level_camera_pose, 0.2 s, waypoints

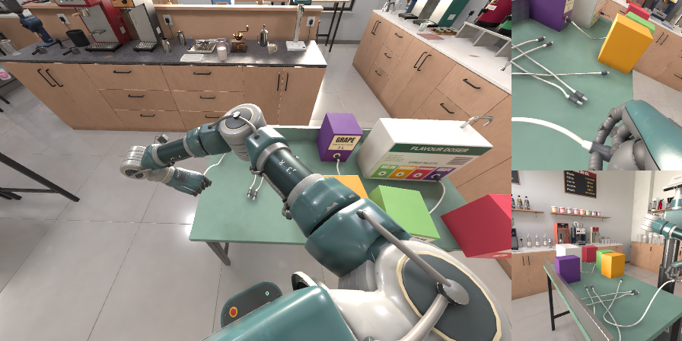R -208 546 342, 4 98 22, 99 -1 -14, 2, tips 17 36 105, 19 59 107, 6 45 63, -10 43 56, -22 42 51. Base. Camera 689, 0 80 61, 100 0 0
R448637335504598522599499486002t500500500i500500500m500500500r500500500l500500500 B500500500

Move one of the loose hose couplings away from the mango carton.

R446647330502598518599500488001t501510495i501490495m500499501l501499501
